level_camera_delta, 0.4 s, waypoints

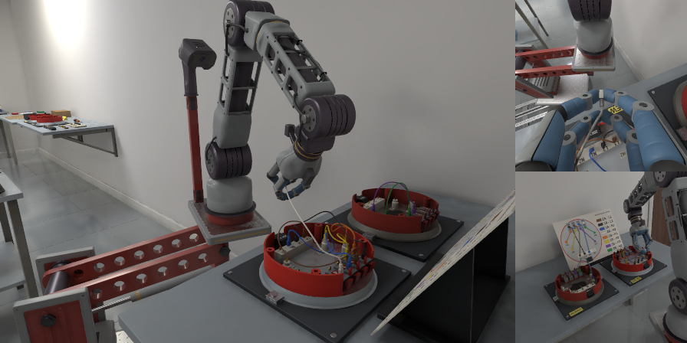R 57 260 766, -26 75 61, 92 0 39, 0, tips 18 -7 146, 18 9 146, -18 5 147, -18 -5 147. Base. Camera 414, -1 27 96, 100 2 0

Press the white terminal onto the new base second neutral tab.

R504472456451526491500t500523486i501466478m500465476r500535476 B500500500
